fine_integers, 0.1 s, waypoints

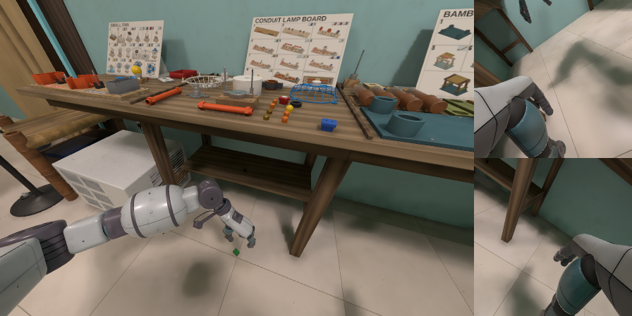R 494 -430 475, -7 -1 -100, 100 0 -7, 119, tips 21 -14 152, 30 130 154, 6 130 154. L 638 122 333, 0 0 -100, -3 100 0, 36, tips 21 -20 153, 22 -99 155, 9 -54 93. Base. Camera 344 29 977, 76 27 -60, 34 -94 0
49419,-43011,47482,-21903,-21837,866,11900,2129,-1362,15190,2994,12963,15359,574,13031,15450,63761,12215,33344,-531,31377,-50,3563,2145,-2032,15305,2156,-9861,15465,882,-5409,9316,0,0,0

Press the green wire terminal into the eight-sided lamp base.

49427,-43001,47502,-21915,-21853,790,11900,2124,-1353,15192,2996,12954,15362,572,13022,15453,66213,13425,29044,974,31313,121,3219,2145,-2232,15305,2156,-9361,15465,807,-5387,9316,11,1,0
